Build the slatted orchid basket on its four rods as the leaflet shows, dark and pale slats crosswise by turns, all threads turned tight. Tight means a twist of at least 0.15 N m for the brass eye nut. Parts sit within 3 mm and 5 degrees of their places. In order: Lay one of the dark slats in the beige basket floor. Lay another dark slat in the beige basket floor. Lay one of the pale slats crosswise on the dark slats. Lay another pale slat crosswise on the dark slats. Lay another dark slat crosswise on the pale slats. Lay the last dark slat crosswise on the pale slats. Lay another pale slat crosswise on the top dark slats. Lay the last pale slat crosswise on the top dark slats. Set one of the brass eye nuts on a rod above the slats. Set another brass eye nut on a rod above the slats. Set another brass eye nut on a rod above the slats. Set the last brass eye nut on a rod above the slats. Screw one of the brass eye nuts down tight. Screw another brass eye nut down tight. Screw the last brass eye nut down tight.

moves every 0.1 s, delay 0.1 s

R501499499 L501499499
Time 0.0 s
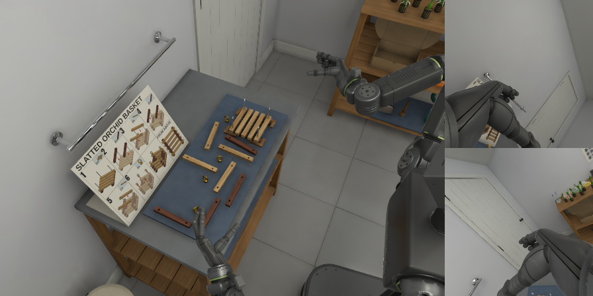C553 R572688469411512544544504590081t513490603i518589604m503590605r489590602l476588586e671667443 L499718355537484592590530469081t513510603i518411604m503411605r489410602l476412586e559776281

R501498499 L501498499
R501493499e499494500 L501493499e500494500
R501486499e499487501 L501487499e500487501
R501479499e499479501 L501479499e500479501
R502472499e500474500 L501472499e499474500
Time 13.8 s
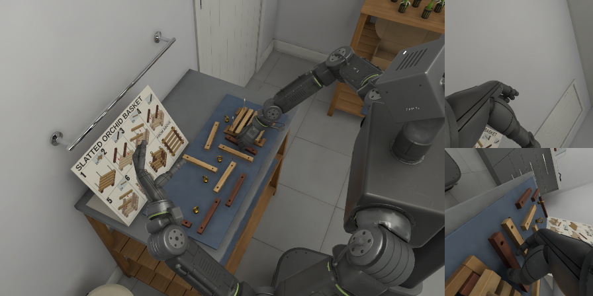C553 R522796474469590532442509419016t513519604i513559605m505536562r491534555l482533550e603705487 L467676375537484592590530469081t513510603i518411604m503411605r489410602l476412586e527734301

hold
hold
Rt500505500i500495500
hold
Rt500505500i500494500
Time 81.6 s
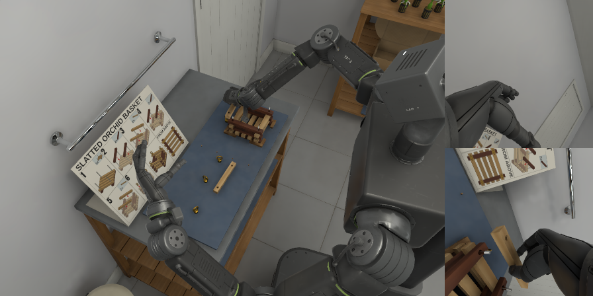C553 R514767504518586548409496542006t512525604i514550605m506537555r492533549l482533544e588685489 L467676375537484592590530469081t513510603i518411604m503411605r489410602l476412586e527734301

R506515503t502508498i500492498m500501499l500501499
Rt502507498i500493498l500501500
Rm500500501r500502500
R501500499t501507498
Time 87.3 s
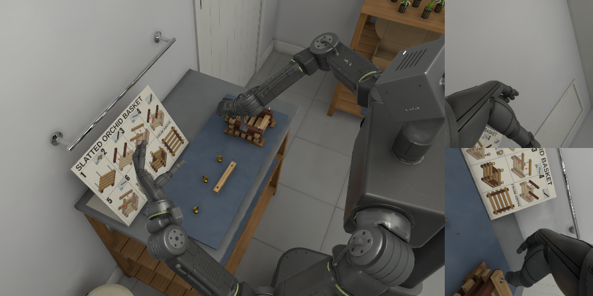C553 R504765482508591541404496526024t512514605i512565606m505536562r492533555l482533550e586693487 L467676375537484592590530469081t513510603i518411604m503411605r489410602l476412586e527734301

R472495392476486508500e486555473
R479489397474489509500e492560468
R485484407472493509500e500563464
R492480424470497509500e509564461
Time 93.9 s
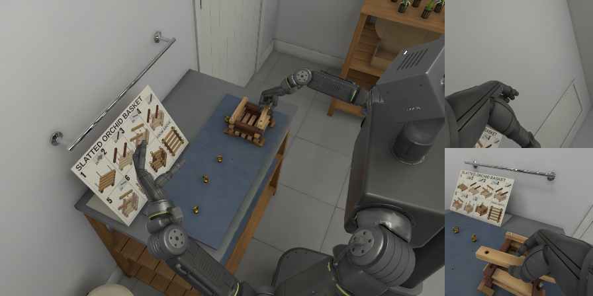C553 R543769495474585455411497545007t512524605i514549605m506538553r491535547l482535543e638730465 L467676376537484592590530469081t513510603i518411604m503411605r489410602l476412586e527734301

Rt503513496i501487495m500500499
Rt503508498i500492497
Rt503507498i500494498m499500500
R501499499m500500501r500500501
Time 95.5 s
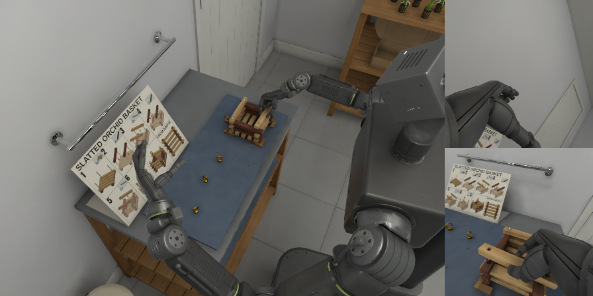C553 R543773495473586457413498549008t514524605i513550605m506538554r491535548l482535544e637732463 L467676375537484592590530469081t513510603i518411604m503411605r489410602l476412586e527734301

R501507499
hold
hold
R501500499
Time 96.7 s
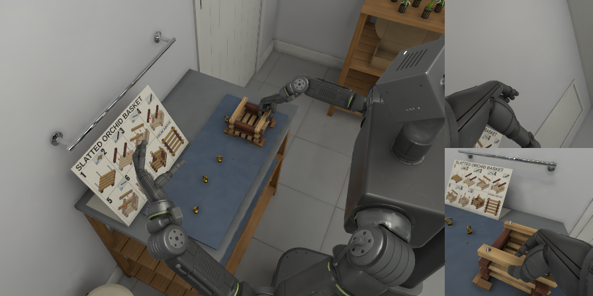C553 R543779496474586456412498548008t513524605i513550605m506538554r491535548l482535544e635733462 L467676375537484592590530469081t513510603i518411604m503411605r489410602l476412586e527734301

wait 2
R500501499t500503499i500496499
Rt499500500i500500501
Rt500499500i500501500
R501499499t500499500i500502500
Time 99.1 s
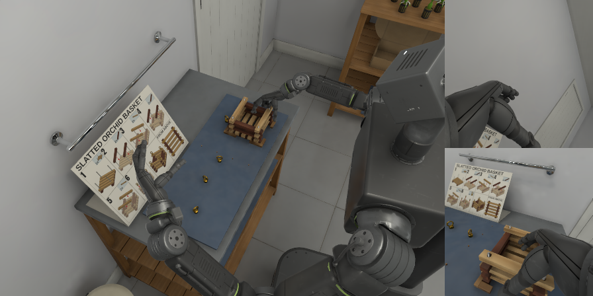C553 R543774496474586456412498548081t513491604i519588605m505582606r491534555l482533550e637732463 L467676375537484592590530469081t513510603i518411604m503411605r489410602l476412586e527734301

hold
hold
R500497498t500502501m500499500
R496486496501498500500t500510501i500494501m500493500
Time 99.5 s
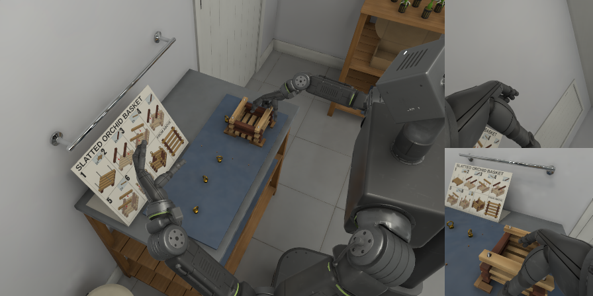C553 R543774495474586456412498548081t513490603i520589604m505589605r491534555l482533550e637732463 L467676375537484592590530469081t513510603i518411604m503411605r489410602l476412586e527734301

R490475491504495500500t500516501i500489501m500487500
R476477478510488501500t500511500i500487500m500487500
R462487465516480502500t500506500i500489500m500487500
R451501456520475502500t500505500i500489500m500488500
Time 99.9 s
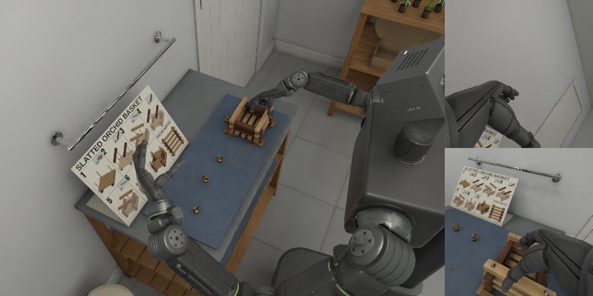C553 R538768492477589460409495540061t512502604i520576605m505576605r491534555l482533550e636730465 L467676376537484592590530469081t513510603i518411604m503411605r489410602l476412586e527734301

R446510452522472501500t500510499i500489500m500489500
R444515451521470500500t500501498i500495500m500495500
R444516450521469498500t500505499i500495500m500497500
R444516450520469497500t500503500
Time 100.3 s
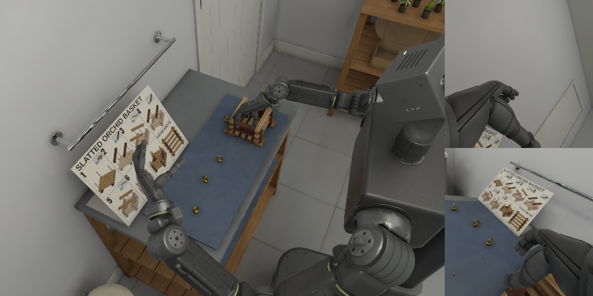C553 R518773475489597479401489502044t512509605i520566605m505565605r491534555l482533550e618733468 L467676376537484592590530469081t513510603i518411604m503411605r489410602l476412586e527734301

R445517451519469496500
R451522456517472495500t500501500
R459527463513477495500t501504500i500498500m500497500r500500499l500500499
R474528475509485497500t500502500i501500500m500499500r501500500l501500500
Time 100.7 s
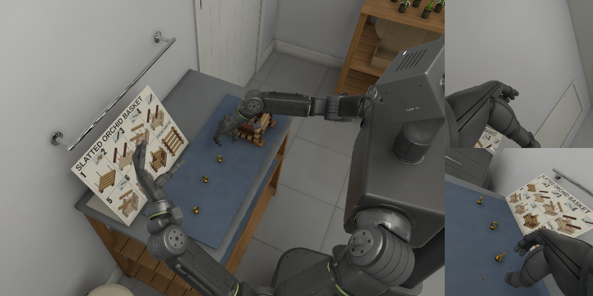C553 R502781461499600496405498469038t512513605i520563605m505564605r491534555l482533550e598735465 L467676375537484592590530469081t513510603i518411604m503411605r489410602l476412586e527734301

R487524487505492499500t500504500i500499500m500499500
R496516495t500501500i500501500m500501500r500500501l500500501
R500509498
hold
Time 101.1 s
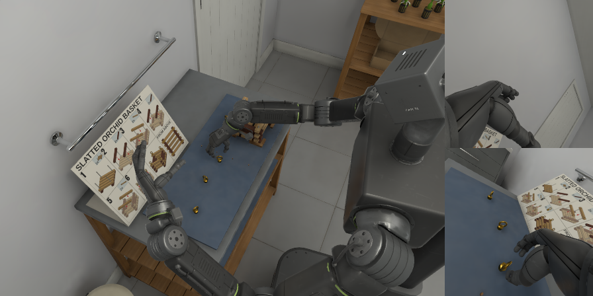C553 R498787458500600500407500462035t513516605i520563605m505563605r492534556l482533550e593736462 L467676375537484592590530469081t513510603i518411604m503411605r489410602l476412586e527734301

R500501499500500500500
hold
hold
R501499500
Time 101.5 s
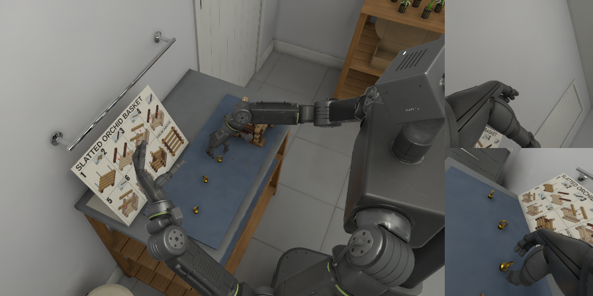C553 R498788458500600500407500462035t513515605i520563605m505563605r492534556l482533550e592737462 L467676375537484592590530469081t513510603i518411604m503411605r489410602l476412586e527734301

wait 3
R502512499t500503500i500497500m500498500
R502523499t500505500i500495500m500495500
R503529499499499500500t500505500i500495500
R502525500t500505500i500495500m500495500
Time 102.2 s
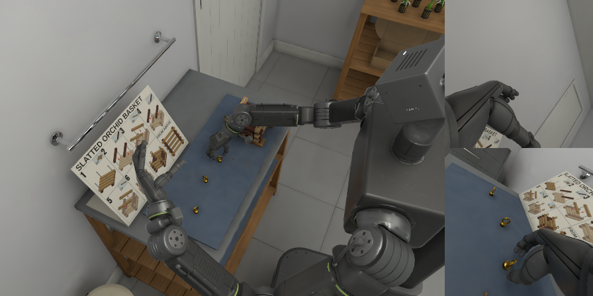C553 R498792458500600500407500462029t513518605i520560605m505560605r492534556l482533550e592737461 L467676375537484592590530469081t513510603i518411604m503411605r489410602l476412586e527734301

R502516500t500505500i500495500m500495500
Rt500505500i500494500m500495500
Rt500504500i500494500m500495500
Rt500505500i500494500m500495500
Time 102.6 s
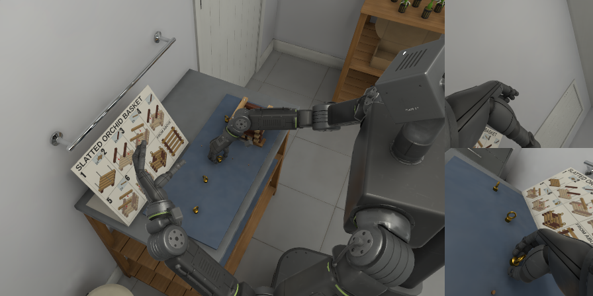C553 R498797458500600499408500461018t513523605i520554606m505554605r492534556l482533550e591738459 L467676375537484592590530469081t513510603i518411604m503411605r489410602l476412586e527734301

Rt500506500i500494500m500495500
Rt500507500i500494500m500495500
Rt500508499i500494500m500495500
R500499500t500505499i500498500m500499500
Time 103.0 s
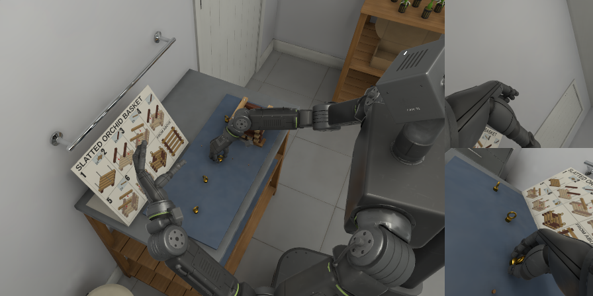C553 R499797458500600500408500461011t513525606i520548606m505549606r492534556l482533550e591738459 L467676375537484592590530469081t513510603i518411604m503411605r489410602l476412586e527734301

R500489500t501510497i499497498m500498498r500500499l501500499
R501475501500501500500t501515495i498495497m500496497r500500497l501500498
R505457509500504501500t501516495i498493497m500494497
R510446521500509500500t501514496i498492497m500493497l501500498
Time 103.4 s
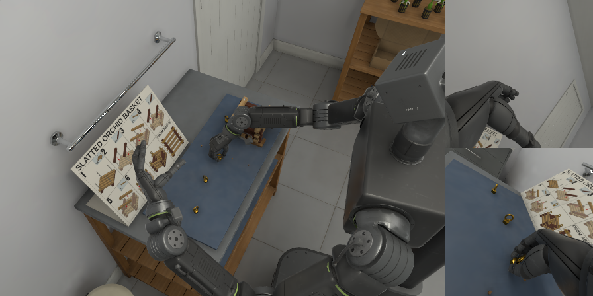C553 R499791459500600500407500463008t513528605i520548606m505550605r492534554l482533549e593737461 L467676375537484592590530469081t513510603i518411604m503411605r489410602l476412586e527734301

R518448539500516500500t501513496r500500498l501500498
R524455555500522500500r500500498
R528464566500526500500r500500498l500500498e528486521
R530469571500527500500
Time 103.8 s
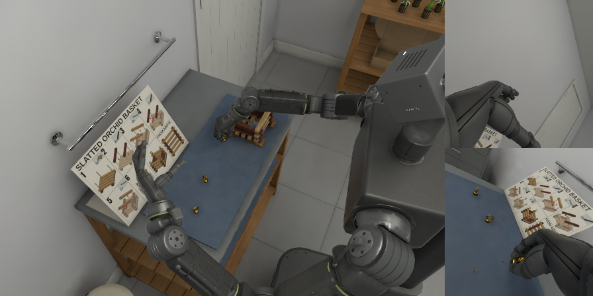C553 R504777471500600500402500480008t513528605i520548606m505550605r492534552l483533547e599733467 L467676375537484592590530469081t513510603i518411604m503411605r489410602l476412586e527734301

R531471573500528500500r500500498l500500498
R532472573500528500500
R532471573501529500500
R531475572501528499500r500501498l500501499
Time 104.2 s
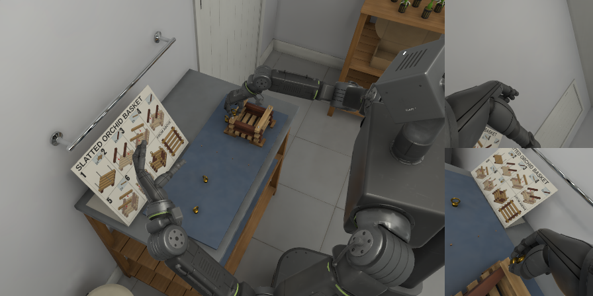C553 R515766499500600499401500515008t513528605i520548606m505550605r492533550l482533545e610727475 L467676375537484592590530469081t513510603i518411604m503411605r489410602l476412586e527734301

R528490566501526499500
R524507556500522499500
R517521537500515500500
R509525519501508500500r500501499l500501499
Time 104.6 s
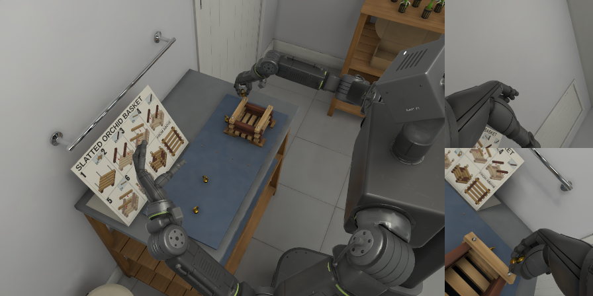C553 R523765517500600499408501539008t513528605i520548606m505550605r492534548l482534544e612724477 L467676375537484592590530469081t513510603i518411604m503411605r489410602l476412586e527734301

R504519506
hold
R501504499
R501501499r499501499
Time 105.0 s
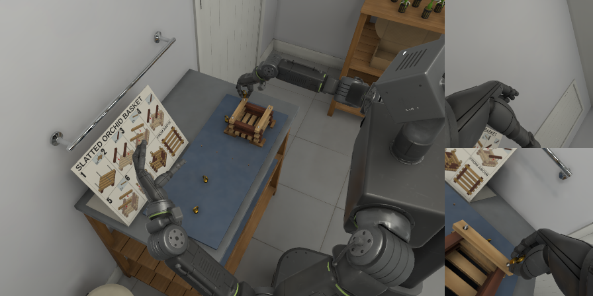C553 R524771520500600500410500543008t513528605i520548606m505550605r492535548l482535543e612725476 L467676376537484592590530469081t513510603i518411604m503411605r489410602l476412586e527734301

hold
hold
R501500498499500502500
R502502497499500503500
hold
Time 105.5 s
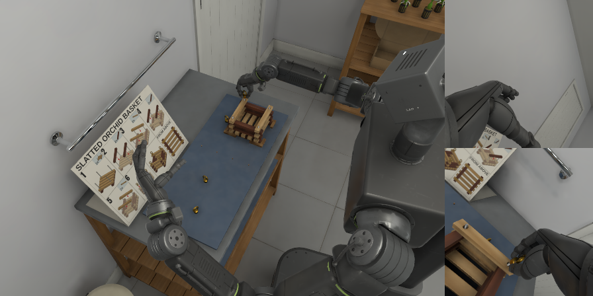C553 R524771520499600499410500543008t513528605i520548606m505550605r491536547l482535543e612726476 L467676376537484592590530469081t513510603i518411604m503411605r489410602l476412586e527734301

R502502498
R501503499
R500504499
R500505499
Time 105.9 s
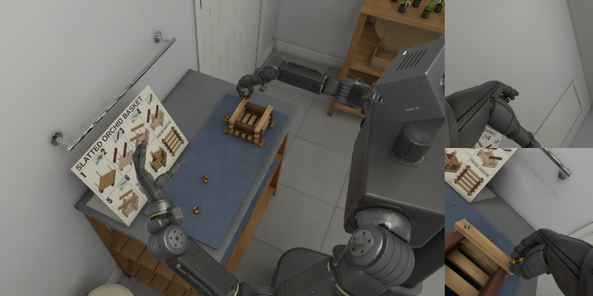C553 R524772520498600499410498543008t513528605i520548606m505550605r491536547l482535543e612726475 L467676375537484592590530469081t513510603i518411604m503411605r489410602l476412586e527734301

R500504499
R501503499
R501502499
hold
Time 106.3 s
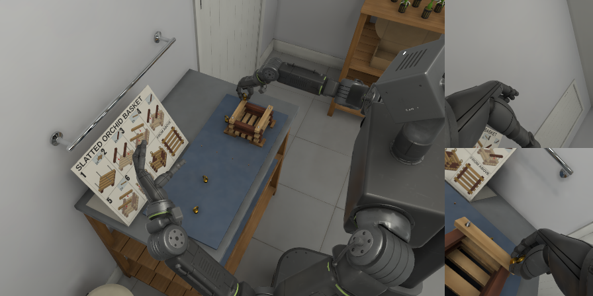C553 R524774520498600499410498543008t513528605i520548606m505550605r491536547l482535543e612727475 L467676376537484592590530469081t513510603i518411604m503411605r489410602l476412586e527734301

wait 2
Rt501506498i499496498m500496498
R501501499t500501500i500501500m500499500
Rt500499500m500501500
R501498498t500499500i500502500m500502500
R501489498t500498500i500502500m500502500
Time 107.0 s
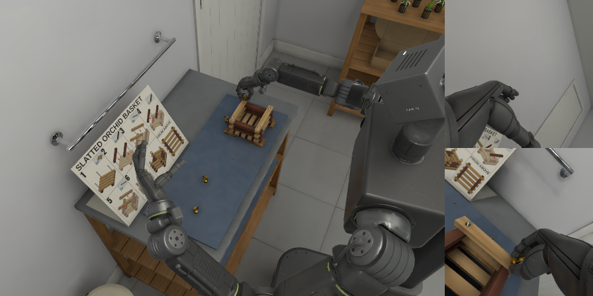C553 R524775520498600499410498543012t512526605i520549606m505551605r491536547l482535543e612727475 L467676375537484592590530469081t513510603i518411604m503411605r489410602l476412586e527734301

R501477499t500497500i500503500m500503500
R499461498t500493500i500509500m500508500r500498502l500500501
R495453496500498500500t500488499i500513500m500513499r501497503l500498505
R481470488500492500500m500512499r500499505
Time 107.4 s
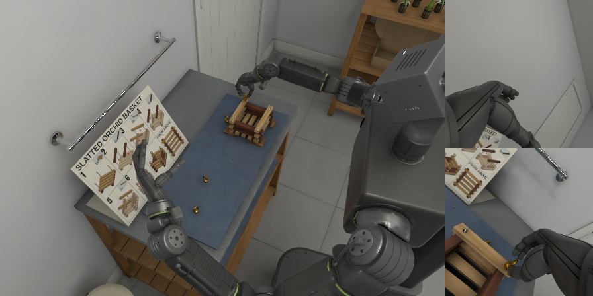C553 R524765519498600499410498543027t512519605i520557606m505560605r491534549l482534544e613724477 L467676376537484592590530469081t513510603i518411604m503411605r489410602l476412586e527734301

R466497482500485499500t500495500m500505500r500500503l500499502
R457527478501482498500t500499500m500499500r500500502l500500501
R457544478501482498500t500501500r500500502l501500501
R467553482502485499500
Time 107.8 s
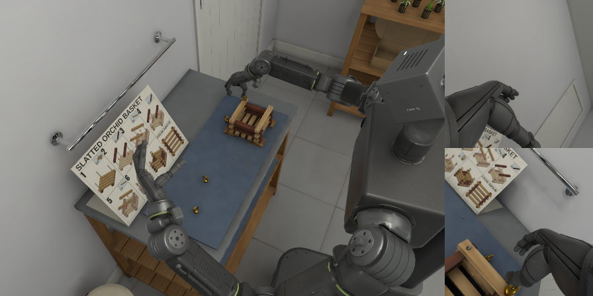C553 R513767514499600499404500529037t512514605i520564606m505564605r492534552l481533547e605724477 L467676375537484592590530469081t513510603i518411604m503411605r489410602l476412586e527734301

R477553486501490500500r500500502l501500501
R489544491501494500500r500500502l500500502
R495533495
R500520498
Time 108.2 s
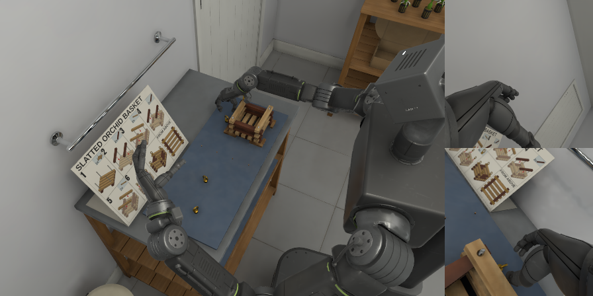C553 R506783510500600499401501517036t512515604i520564606m505564605r492534554l482533549e593728471 L467676375537484592590530469081t513510603i518411604m503411605r489410602l476412586e527734301

R500510499r500500501
hold
hold
hold
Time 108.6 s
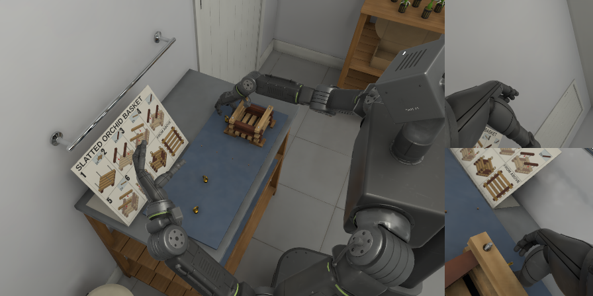C553 R505787510501600500401501517036t512515604i520564606m505564605r492534555l482533550e590729470 L467676375537484592590530469081t513510603i518411604m503411605r489410602l476412586e527734301

R502513498t500503500i499496500m500497500
R502526498501501501500t500505500i499494500m500495500
R502531497i500494500
R502526498t500505500i500494500m500495500
R501516498t500504500i500494500m500495500
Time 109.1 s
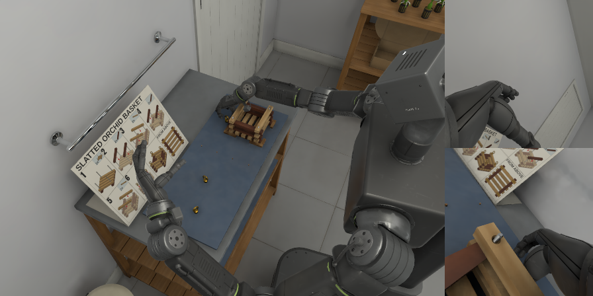C553 R506794510500600500401500517028t512518605i520559606m505559605r492534556l482533550e588730468 L467676375537484592590530469081t513510603i518411604m503411605r489410602l476412586e527734301

Rt500504500i500494500m500495500
R501502499t500505500i500494500m500495500
Ri500493499m500495500
Rt500505500i500492499m500495500
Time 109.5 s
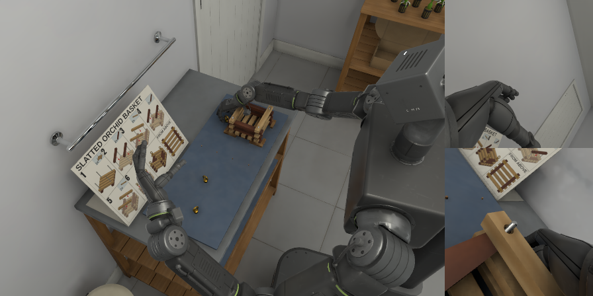C553 R506797510499600501402499518019t512523605i520554606m505554605r492534556l482533550e586730467 L467676375537484592590530469081t513510603i518411604m503411605r489410602l476412586e527734301

Rt500505500i500491499m500495500
Rt500505500m500495500
R503501498t500500499i499491499m500500499
R503493498t500505498i498494498m500497498
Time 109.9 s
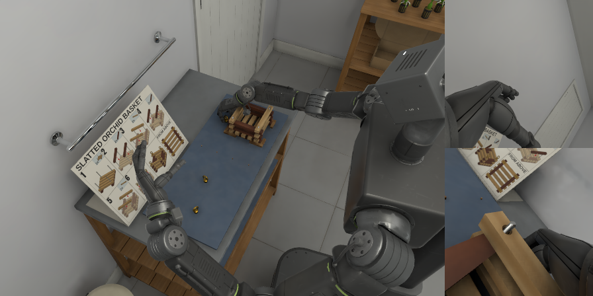C553 R505797510499600501402499518011t512526605i521550607m505549606r492534556l482533550e586730467 L467676375537484592590530469081t513510603i518411604m503411605r489410602l476412586e527734301

R503481498t501510497i498493497m500496498r500500498l500500498
R501461499t502515496i498493497m500494498l501500498
R502446498i499497498r500500497
R505437489500505500500i499497498l501501498
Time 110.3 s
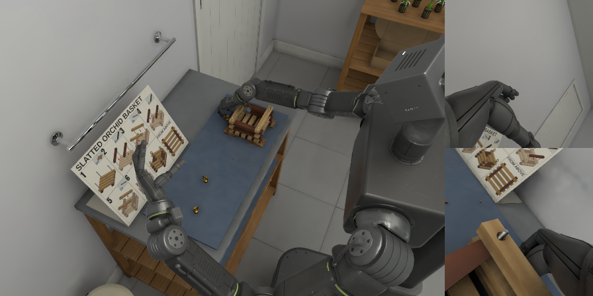C553 R506792510500600501402500518009t511525605i520545606m506548605r492534554l482533549e590730468 L467676376537484592590530469081t513510603i518411604m503411605r489410602l476412586e527734301

R509437478499510500500i499497498r500500498
R514451464499518500500i499496498m499495498r500500498l500500498
R517468456499522500500i499496498r500500498l500500498
R515489463500519500500i499496498r500500498
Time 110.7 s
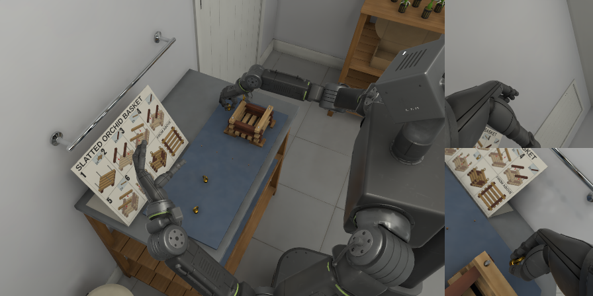C553 R508773505500600501404500527009t511526605i520546606m506548605r492534552l483534547e600729472 L467676375537484592590530469081t513510603i518411604m503411605r489410602l476412586e527734301

R510501476500512500500i499496498r500500498l500500498
R505506488500506500500i499496498r500500498
R502505495i499496498r500501498l500501498
R501503497499501500500t503511497i500498498m500497499
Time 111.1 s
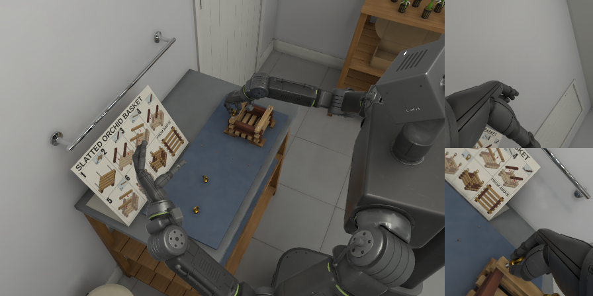C553 R512771495500600501410499543008t511526605i520546606m505548605r492534549l482533545e606732470 L467676375537484592590530469081t513510603i518411604m503411605r489410602l476412586e527734301

Ri499498498
Ri499498498r500501499
R501499499t503512496i499498498
hold
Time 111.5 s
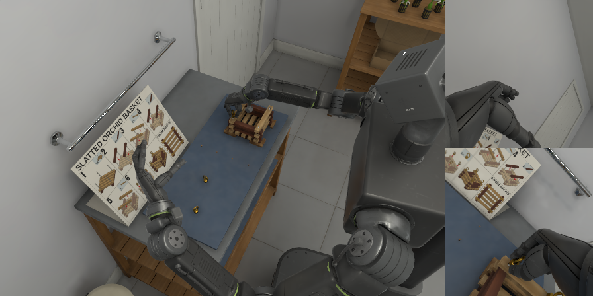C553 R512772495500600500410500544009t512526605i520546607m505548605r492535548l482535543e606733469 L467676375537484592590530469081t513510603i518411604m503411605r489410602l476412586e527734301

hold
R501498501497500502500
R500498501494500504500
R501499501494500504500
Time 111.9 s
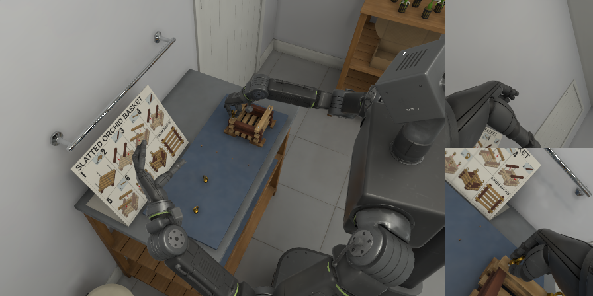C553 R512772495499600499410500544009t512526604i520546607m505548605r492535547l482535543e607733469 L467676375537484592590530469081t513510603i518411604m503411605r489410602l476412586e527734301

R501501501496500502500
R501503500
R500504499
R500504499
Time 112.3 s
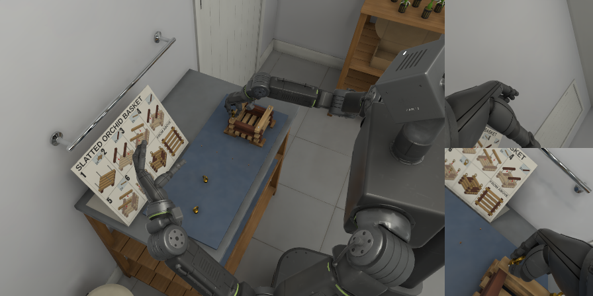C553 R512772495497600494410499544009t512526604i520546607m505548605r492535547l482535543e607733469 L467676375537484592590530469081t513510603i518411604m503411605r489410602l476412586e527734301

R501504499
R501503499t501511497i499497498r499501500
R501502499i499497498
R501501499i499497498
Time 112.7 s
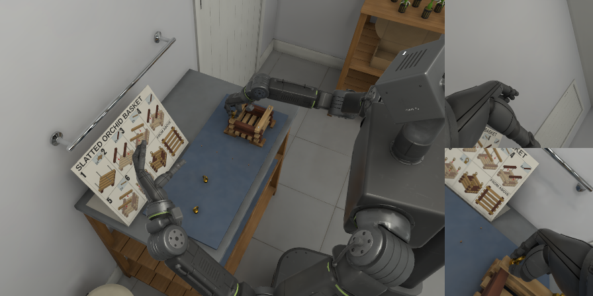C553 R511774495497600494410500544009t512526604i520546607m505548605r492535547l482535543e607733469 L467676375537484592590530469081t513510603i518411604m503411605r489410602l476412586e527734301

Ri500497498
Ri500497498
Ri499497498
Ri499498498
Rt502511497i499498498
Rt501506499i501500500m500498499
R501501499t500501500m500499500
Rt500499500i500501500m500501500
R501500499t500498500i500502501m500502500
R501494499t500498500i499504501m500503500
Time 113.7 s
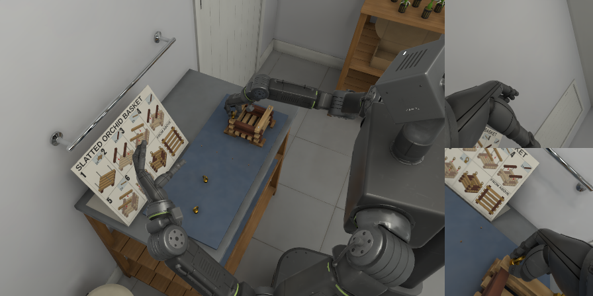C553 R511775495497600494410500544011t512525605i521546607m505549606r491536547l482535543e607733469 L467676375537484592590530469081t513510603i518411604m503411605r489410602l476412586e527734301

R500484498500499500500t500497500i499505501m500503500
R495480488501494501500t500493500i499511500m500508500r500500501l500500501
R488484470502484501500t501488500i499511498m500512500r501497503l500499504
R480493451502475500500t501491499i500513498m500511499r500498505
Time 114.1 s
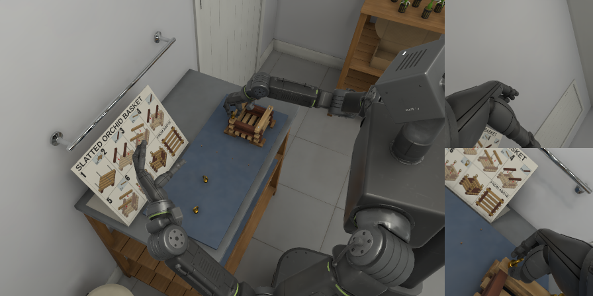C553 R511771494497600494409499542019t512521605i520552608m505554606r491536548l482535543e607732470 L467676375537484592590530469081t513510603i518411604m503411605r489410602l476412586e527734301

R475500439502468500500t501496499i500505497m500507499r500499503l500499502
R472504434502465500500t500501500i501505499m500502500r500500502l500500501
R471506431502464501500i500502499r500500502l500500501
R471506431502464501500l500500502
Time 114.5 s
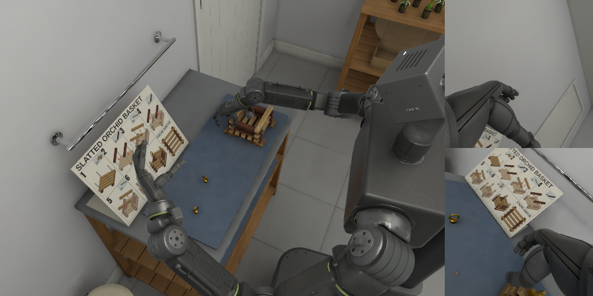C553 R503770477498600496401499511037t513514604i520562606m505564605r492534552l481533547e601733469 L467676375537484592590530469081t513510603i518411604m503411605r489410602l476412586e527734301

R471506430502463501500r500500502
R471507430502463500500r500500502
R471509430502463500500l501500501
R474517437501467500500
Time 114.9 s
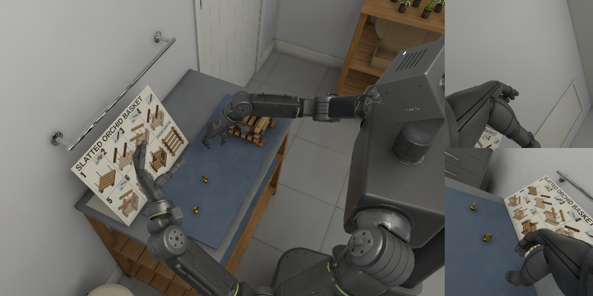C553 R494773454499600499405499470036t513515605i520564605m505564605r492534554l481533549e590734464 L467676375537484592590530469081t513510603i518411604m503411605r489410602l476412586e527734301

R480529449501473500500r500500501
R487535466501482500500
R494533481l500499501
R498524492500496500500
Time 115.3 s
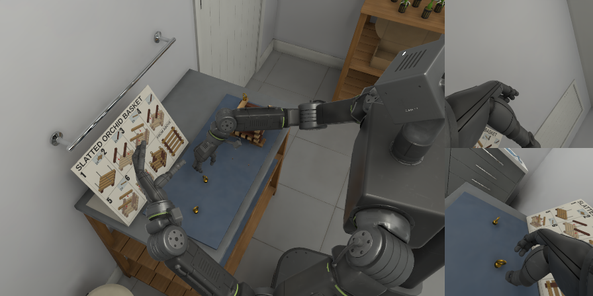C553 R486781436500600500420500441036t513515605i520564605m505564605r492534555l482533549e577734456 L467676375537484592590530469081t513510603i518411604m503411605r489410602l476412586e527734301

R500514498
hold
hold
R501500500
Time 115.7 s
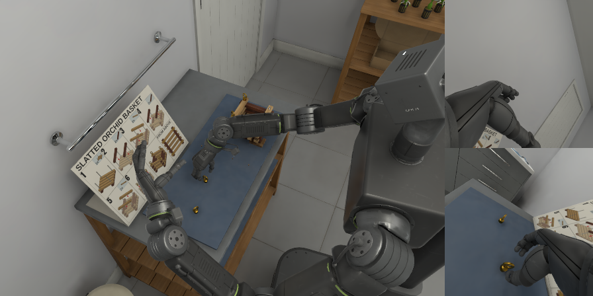C553 R485788434501600500422501438036t513515605i520564605m505564605r492534556l482532550e575735453 L467676375537484592590530469081t513510603i518411604m503411605r489410602l476412586e527734301

hold
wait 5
R502511501t500506500i500496500m500495500
R502522502500500501500
R502528501i500496501m500495500
